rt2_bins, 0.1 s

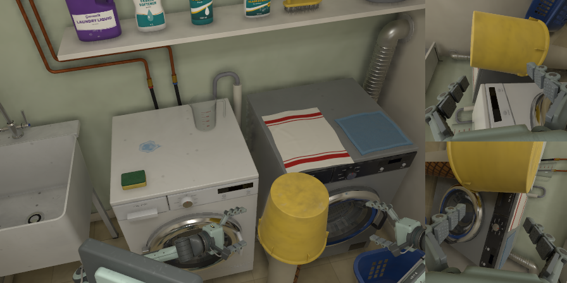R 354 -760 883, 80 34 -50, 51 6 86, 116. L 442 -347 864, 34 -89 -30, -48 12 -87, 116. Camera -186 -160 1887, 72 -11 -68, -20 -98 -5

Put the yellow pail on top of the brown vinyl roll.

1 128 128 128 128 128 128 0 128 128 128 128 128 128 0
